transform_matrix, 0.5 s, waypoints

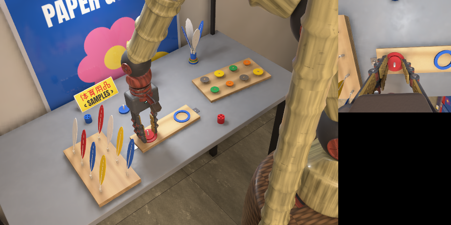R 497 300 37, 0 0 -100, 29 -96 0, 37. Base. Camera -275 441 873, 69 -20 -70, -34 -94 -7
matrix: 0.957 0.291 -0.002 0.497 0.291 -0.957 0.002 0.300 -0.002 -0.003 -1.000 0.037; gripper: 0.037
base: 0.000 0.000 0.000

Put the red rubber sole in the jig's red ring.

matrix: 0.957 0.291 -0.002 0.500 0.291 -0.957 0.004 0.300 0.000 -0.004 -1.000 0.037; gripper: 0.035
